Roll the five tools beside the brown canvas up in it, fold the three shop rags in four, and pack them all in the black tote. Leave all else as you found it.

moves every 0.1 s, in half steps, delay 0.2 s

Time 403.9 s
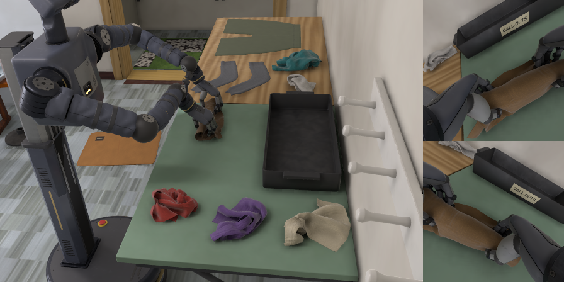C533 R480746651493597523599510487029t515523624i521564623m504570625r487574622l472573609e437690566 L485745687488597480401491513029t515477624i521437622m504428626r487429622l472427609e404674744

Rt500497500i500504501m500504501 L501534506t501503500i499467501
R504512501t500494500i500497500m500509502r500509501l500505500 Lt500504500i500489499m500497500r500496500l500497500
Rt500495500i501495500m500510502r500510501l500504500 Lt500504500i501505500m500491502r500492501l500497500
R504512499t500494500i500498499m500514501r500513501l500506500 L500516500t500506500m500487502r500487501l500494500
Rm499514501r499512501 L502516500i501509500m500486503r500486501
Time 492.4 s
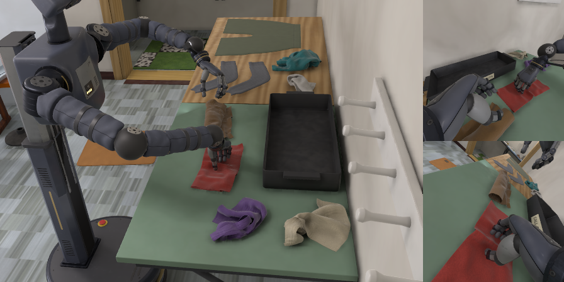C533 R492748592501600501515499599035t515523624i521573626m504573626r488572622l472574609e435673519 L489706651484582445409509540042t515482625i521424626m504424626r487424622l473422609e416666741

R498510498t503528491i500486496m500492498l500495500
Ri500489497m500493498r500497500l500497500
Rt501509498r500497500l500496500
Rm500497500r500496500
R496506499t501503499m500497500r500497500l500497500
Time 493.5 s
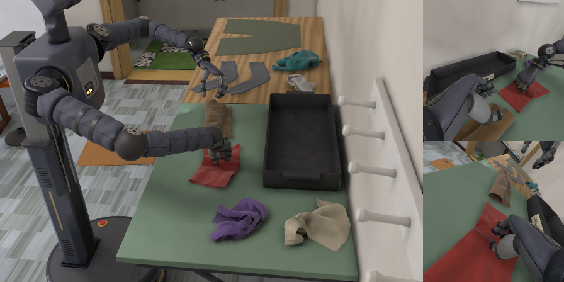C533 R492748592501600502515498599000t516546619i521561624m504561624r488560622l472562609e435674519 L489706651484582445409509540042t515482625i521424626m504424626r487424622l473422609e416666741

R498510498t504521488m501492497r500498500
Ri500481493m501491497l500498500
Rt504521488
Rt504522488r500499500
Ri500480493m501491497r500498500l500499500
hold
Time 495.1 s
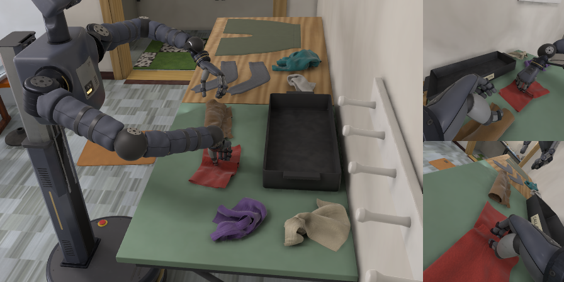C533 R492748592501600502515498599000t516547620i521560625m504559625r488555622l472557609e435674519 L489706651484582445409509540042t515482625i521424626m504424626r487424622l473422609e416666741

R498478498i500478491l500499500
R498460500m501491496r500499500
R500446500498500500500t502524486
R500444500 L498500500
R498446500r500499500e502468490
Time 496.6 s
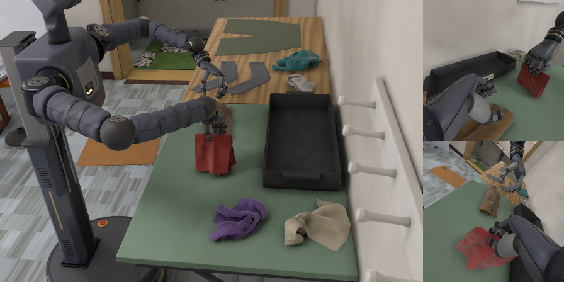C533 R488715586500600504517496598000t518549620i527560626m504557624r488553622l472555609e430656506 L489706650483582445409509540042t515482625i521424626m504424626r487424622l473422609e416666741

hold
R500498498
hold
hold
hold
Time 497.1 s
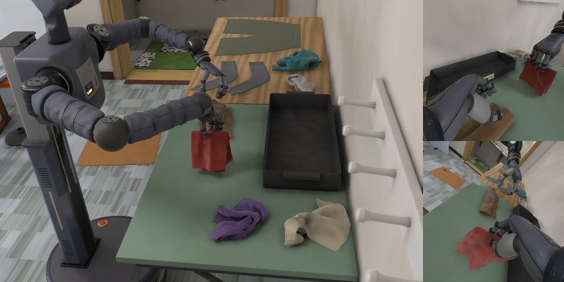C533 R486711583500600504518496598000t518549620i527560626m504557624r488553622l472555609e428654503 L489706651483582445409509540042t515482625i521424626m504424626r487424622l473422609e416666741

hold
hold
hold
hold
hold
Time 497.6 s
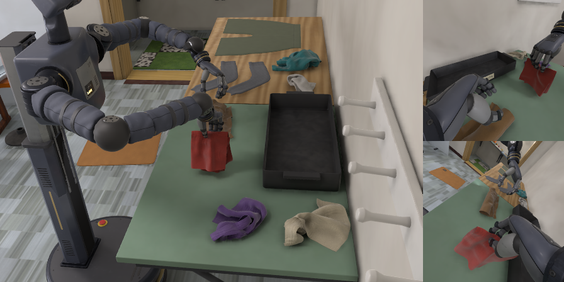C533 R486711583500600504518496598000t518549620i527560626m504557624r488553622l472555609e428654503 L489706651484582445409509540042t515482625i521424626m504424626r487424622l473422609e416666741

hold
hold
hold
R496500497
R486500491502500498500
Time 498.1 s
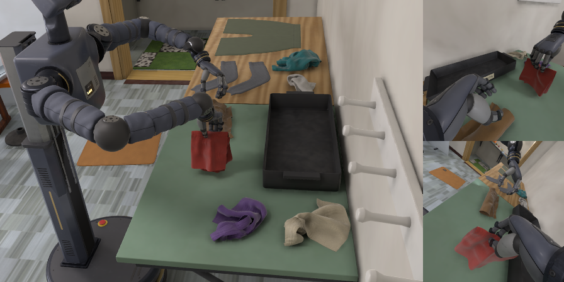C533 R486711583500600504518496598000t518549620i527560626m504557624r488553622l472555609e428654503 L489706651484582445409509540042t515482625i521424626m504424626r487424622l473422609e416666741

R471500482
R457502472504500499500e463496462
R450504465504500499500
R451506461504500499500
R453508461504500499500
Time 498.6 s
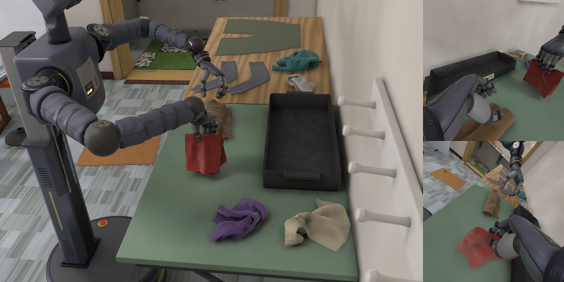C533 R477711578501600507518493598000t518549620i527560626m504557624r488553622l472555609e420654495 L489706651483582445409509540042t515482625i521424626m504424626r487424622l473422609e416666741

R457508460504500499500
R460510459504500499500
R460514457508500500500
R462518455511500498500
R467526454513500499500e441514471
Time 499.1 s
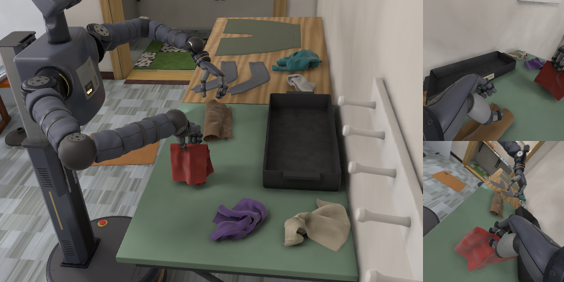C533 R466714567503599512518488598000t518549620i527560626m504557624r488553622l472555609e405657485 L489706651483582445409509540042t515482625i521424626m504424626r487424622l473422609e416666741

R469528453513500499500e444512476
R471530451513500499500
R474532450513500499500
R478532448513500499500
R480532449513500499500
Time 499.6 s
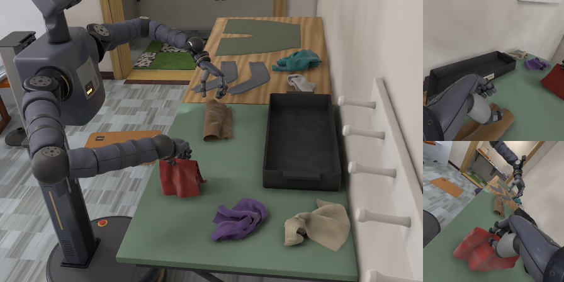C533 R458721556505597523518477596000t518549620i527560626m504557624r488553622l472555609e393660479 L489706651483582445409509540042t515482625i521424626m504424626r487424622l473422609e416666741

R482532449515500497500
R484532448515500497500
R485532446515500497500
R487530446515500497500
R489530445513500497500
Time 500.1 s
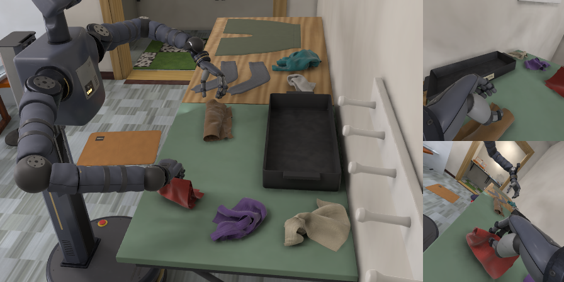C533 R453729542507593535517464592000t518549620i527560626m504557624r488553622l472555609e382664477 L489706651484582445409509540042t515482625i521424626m504424626r487424622l473422609e416666741

R491528445513498499500e498508502
R491528445513498499500e504512503
R493528445513500497500e495524505
R491528445515500497500e496534507
R490526443515500499500l500499500e500538510
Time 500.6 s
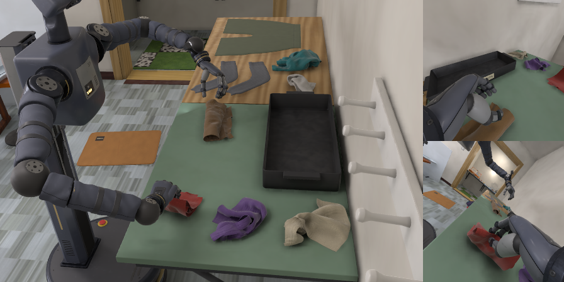C533 R450738526509587548516451586000t518549620i527560626m504557624r488553622l472555609e378669477 L489706651483582445409509540042t515482625i521424626m504424626r487424622l473422609e416666741

R492526449511500498500m500491496e502536511
R493524456509500498500e504534511
R495520464506500499500e508528510
R495516474504500501500e506520509
R499508487
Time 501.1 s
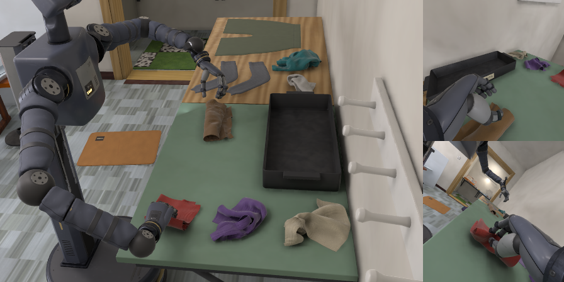C533 R449744514511581557515442580000t518549620i527560626m503556624r488553622l472555609e379677479 L489706650484582445409509540042t515482625i521424626m504424626r487424622l473422609e416666741

R499502496500500500500
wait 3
Rt502523487
R500498498t501515493i494483494m501495498r500502500l500502500
R499496494t498496501i495493497m501502500r500508500l499507500e496506501
R499494487t498485504i496499499m501505501r500508500l500507500e494508501
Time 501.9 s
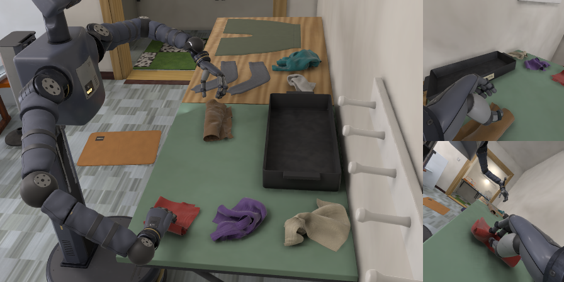C533 R448745512511581558515441579000t518549620i527560626m503556624r488553622l472554609e379680481 L489706650483582445409509540042t515482625i521424626m504424626r487424622l473422609e416666741

R498494481498500500500t498477505i496507500m501511501r500509500l500509500e496508501
R497492475i497505500m500505501r500504500l501505500e496506501
R496492472498500502500t500486501i499509500m500508500r500509500l500509500e498506502
R496492472498500502500t500498500i500502500m500502500r500504500l500504500e495508503
R499488475496502501500t500497500i501505500m500505500r500506500l500506500
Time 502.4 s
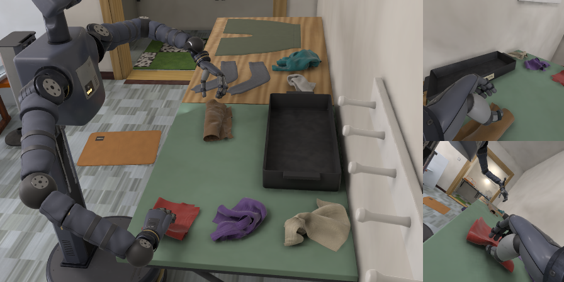C533 R448743508511581557515442580021t515529625i521564626m504565625r487563622l472565609e378681481 L489706650484582445409509540042t515482625i521424626m504424626r487424622l473422609e416666741

R498484479494504501500i500503500
R502478482492504500500t500497500i500503500m500503500r500503500l500504500
R504476482493504503500i500502500m500502500r500502500l500503500
R505474485493504503500r500502500
R504474489t500499500i500502500m500501500
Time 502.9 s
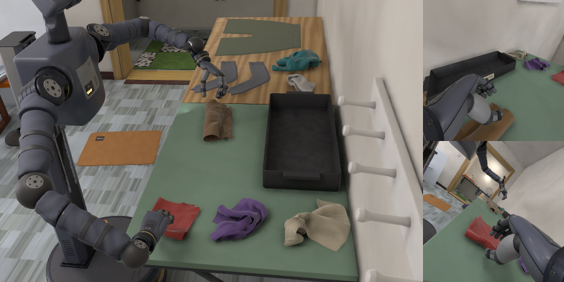C533 R447740501511584553517446582032t515523625i521570625m504570625r487571622l472573609e376680480 L489706650484582445409509540042t515482625i521424626m504424626r487424622l473422609e416666741

R504478491496502501500i500501500m500501500
R505484495496502499500
R503490496498502500500
hold
R500500500
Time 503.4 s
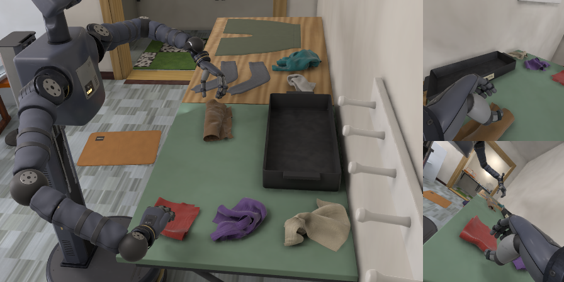C533 R449734498512587549520450584035t515522625i521572625m504572625r487573622l472575609e375676478 L489706650483582445409509540042t515482625i521424626m504424626r487424622l473422609e416666741

hold
R502500502t500499500r500501500l500501500
R509490504498508502500
R519480506495518505500t500498500i500501500m500501500r500501500l500501500
R529470510492526507500l500501500
R538464512491532506500i500502500m500502500r500501500l500502500
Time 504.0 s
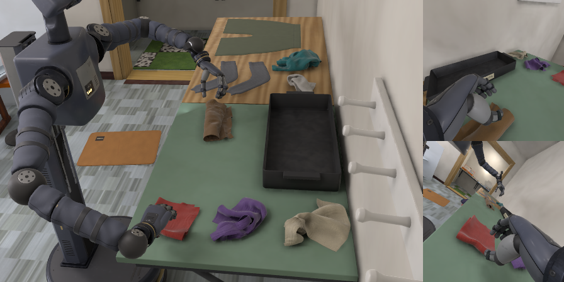C533 R450732498513587547524451584036t515521625i521572625m504572625r487573622l472575609e374675478 L489706650483582445409509540042t515482625i521424626m504424626r487424622l473422609e416666741

R542462513490536508500l500501500
R542464515490536508500t500498500i500502500r500502500l500501500
R540468515491534506500i500501500m500501500l500501500
R540472515491534506500i500501500m500501500l500502500
R542476515490536508500m500501500r500501500
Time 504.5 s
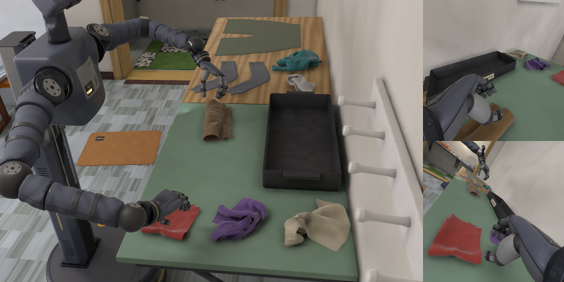C533 R461723501518592534552461576041t515519625i521575625m504575626r487575622l472577609e368667476 L489706650483582445409509540042t515482625i521424626m504424626r487424622l473422609e416666741

R544480515492536509500
R546484516494536507500
R546488516499536506500t500499500i500501500
R544488515501536506500
R544488515500536508500
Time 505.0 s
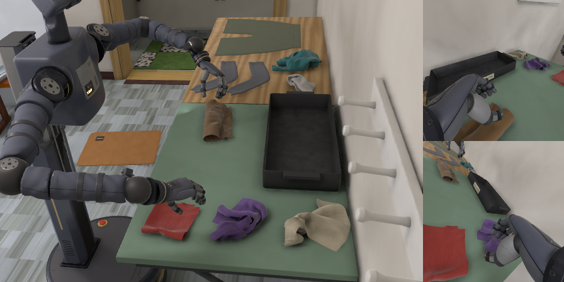C533 R473718505521596521577471557042t515518625i521575625m504576626r487576622l472579609e368664475 L489706650484582445409509540042t515482625i521424626m504424626r487424622l473422609e416666741

R546488516498536508500e532498503
R546490516498536508500m500501500r500501500e536496504
R545492518498536508500
R548494516498538508500
R548494516499538506500
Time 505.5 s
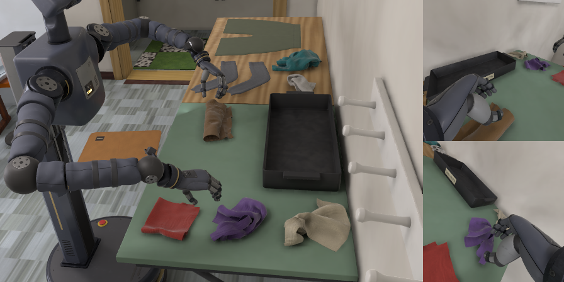C533 R485715509519597514593478528044t514518625i521576625m504576626r487577622l472579609e376664476 L489706651484582445409509540042t515482625i521424626m504424626r487424622l473422609e416666741

R548494516499536506500l500501500
R544494515499534506500
R540496513499532506500
R532498511499526504500
R525498509499518504500
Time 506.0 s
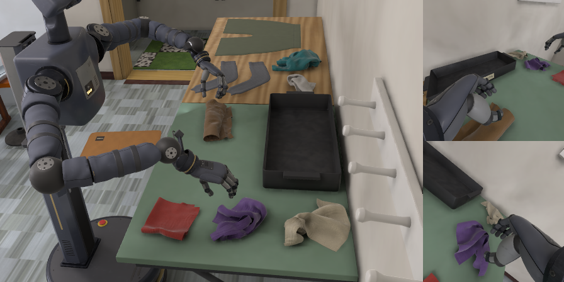C533 R498714513516599506599485494044t514518625i521576625m504577626r487577622l472579609e392669481 L489706651484582445409509540042t515482625i521424626m504424626r487424622l473422609e416666741

R511500504500510502500
hold
R498500500
hold
R500502500500498500500
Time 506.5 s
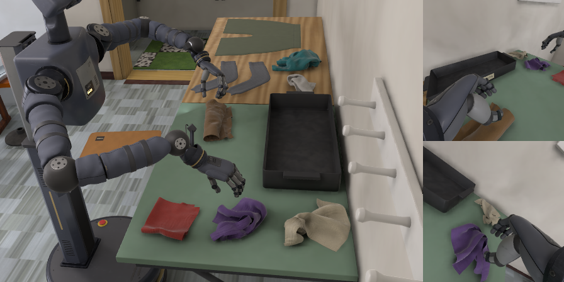C533 R502714514515599505598486485044t514518625i521576625m504577626r487577622l472579609e396670483 L489706650484582445409509540042t515482625i521424626m504424626r487424622l473422609e416666741

R504508503500490500500
R505518503500480502500
R509524506498470502500
R511528506497464504500
R511530508497462504500
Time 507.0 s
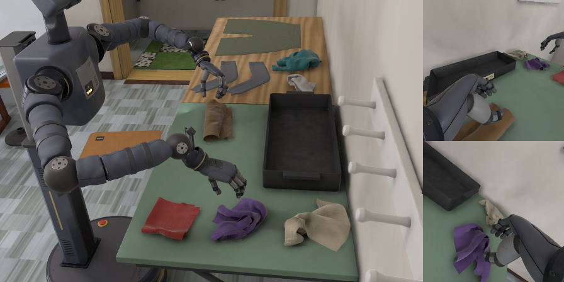C533 R503717515513599506599487499044t514518625i521576625m504577626r487577622l472579609e397671483 L489706651484582445409509540042t515482625i521424626m504424626r487424622l473422609e416666741

R511530508498460502500
R509530508498460502500
R507530506497460504500
R507530506497460504500
R507528508498460502500
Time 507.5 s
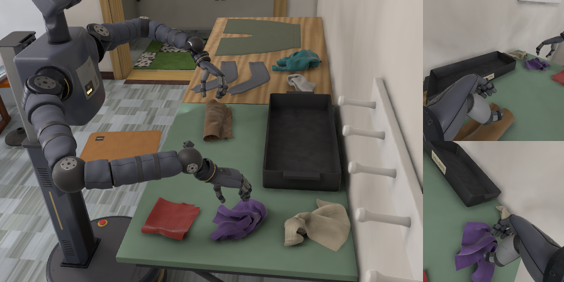C533 R505724517508599507594490531044t514518625i521576625m504577626r487577622l472579609e401673485 L489706650484582445409509540042t515482625i521424626m504424626r487424622l473422609e416666741

R505526507498460502500
R503526505496460501500
R503524505496462501500
R501522504496462499500
R501522504496460497500
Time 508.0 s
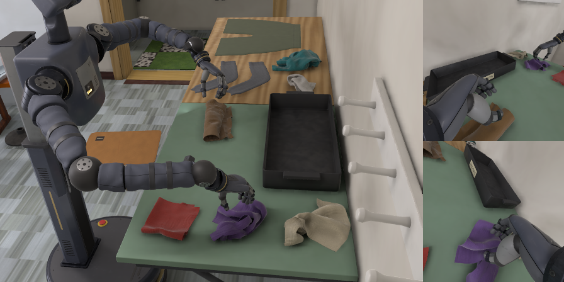C533 R506732519503600507577493564044t514518625i521576625m504577626r487577622l472579609e409677492 L489706651484582445409509540042t515482625i521424626m504424626r487424622l473422609e416666741

R501526504496462497500r500499500l500499500
R501532504496468499500
R500538502498476500500i500499500m500499500
R500542500498486500500
R500540498498494500500
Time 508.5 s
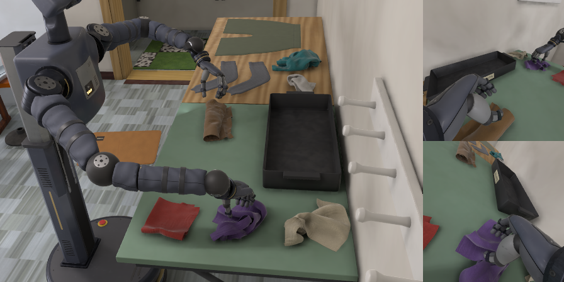C533 R506739520502600505552494585044t514518625i521576625m504577626r487576622l472579609e418680500 L489706651484582445409509540042t515482625i521424626m504424626r487424622l473422609e416666741

R498526498
Re504496499
R500500500500500500500
hold
hold
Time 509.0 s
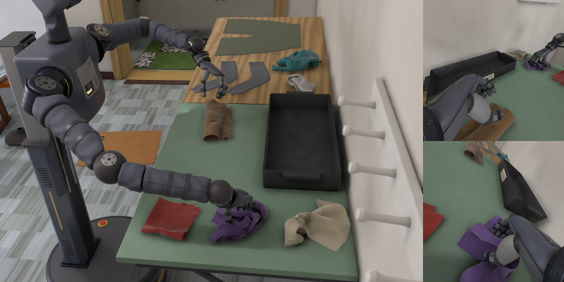C533 R506746520502600505548495588043t514518625i521575625m504576626r487576622l472579609e421682505 L489706650484582445409509540042t515482625i521424626m504424626r487424622l473422609e416666741

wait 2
Rt501503500i500497500m500497500r500497500l500497500
Rt501506500i500495500m500494500r500495500l500495500
Ri500495500r500495500l500495500
Rt500505500i500495500m500494500r500495500l500495500
Rt500505500i500495500m500494500r500495500l500495500
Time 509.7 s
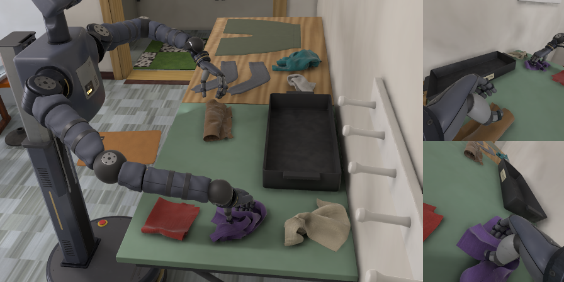C533 R506746520502600505548495588035t515521625i521572625m504571626r487573622l472575609e421682505 L489706651484582445409509540042t515482625i521424626m504424626r487424622l473422609e416666741

Rt500505500i500495500m500494500r500495500l500495500
Rt500505500i500495500m500494500r500495500l500495500
Rt500505500i500495500m500494500r500494500l500495500
Rt500505500i500495500m500494500r500494500l500495500
Rt500505500i500495500m500494500r500494500l500495500
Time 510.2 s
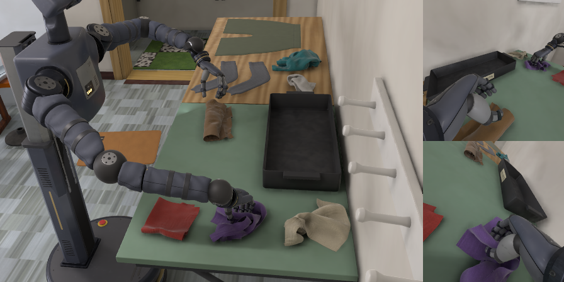C533 R506746520502600505548495588020t515529625i521564625m504562626r487565622l472567609e421682505 L489706651484582445409509540042t515482625i521424626m504424626r487424622l473422609e416666741

Rt500506500i500495500m500494500r500494500l500495500
Rt499506500i500494500m500494500r500494500l500495500
Rt499506500i500494500m500494500r500494500l500495500
Rt500506500i500494500m500494500r500494500l500495500
Rt500507499i500494499m500494499r500494500l500495500
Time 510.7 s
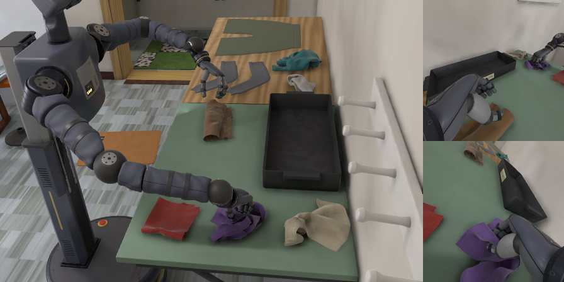C533 R506746520502600505548495588003t515537625i521556626m504553626r487555622l472559609e421682505 L489706651484582445409509540042t515482625i521424626m504424626r487424622l473422609e416666741

Rt500508499i500493498r500494499l501495500
Rt501508497i499494498l501494500
Rt502523491i498487495m501492496
Rt505536482i497480491m501488493
Rt506542477i498477489m502486492
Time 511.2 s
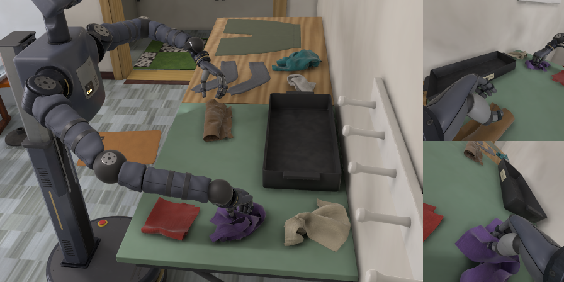C533 R506746520502600505548495588000t515539626i521552626m504550627r487547621l473551609e421682505 L489706651484582445409509540042t515482625i521424626m504424626r487424622l473422609e416666741

hold
hold
R500478502502504500500i497476488 L496500497498498502500
R500452502504510501500 L495498495493496503500
R499428504506514501500 L491498492491494504500
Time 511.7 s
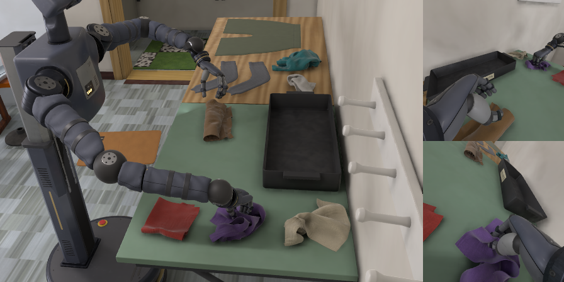C533 R506745520502600505549494587000t515543625i521553626m502549626r487547621l473549609e421682504 L489706650483581444409508540042t515482625i521424626m504424626r487424622l473422609e416666741

R498418510508518502500 L488496489489492504500
R499414516508518502500 L486498489489492506500
R498416518508518502500 L488498491491492506500
R500418520510520502500e483470474 L488498491491490506500
R497422522510520502500e485470476 L488498491489490506500
